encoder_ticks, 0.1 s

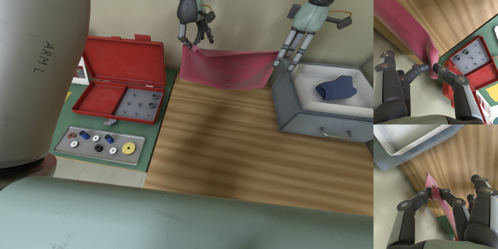R joints 130 19 -141 64 -77 48 -34, 645 -292 280, 0 0 -100, -92 39 0, 0, tips 0 -15 146, 23 77 145, 0 3 147, -23 77 145. L joints 125 -10 -144 47 -70 65 94, 663 54 278, -1 1 -100, -67 74 1, 2, tips 0 1 143, 23 -87 141, 0 -18 144, -23 -78 145. Torso joints 674. Base. Camera 125 6 586, 52 6 -85, 11 -99 0
3530,2268,441,2779,1175,2595,1662,0,0,-15,146,23,77,145,0,3,147,-23,77,145,3469,1930,408,2588,1253,2783,3117,2,0,1,143,23,-87,141,0,-18,144,-23,-78,145,674,0,0,2048

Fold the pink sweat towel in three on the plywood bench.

3530,2269,441,2779,1175,2596,1662,0,0,21,124,23,77,145,0,-42,109,-23,77,145,3469,1929,408,2587,1253,2783,3117,0,0,-24,124,23,-87,141,0,21,121,-23,-78,145,674,0,0,2048
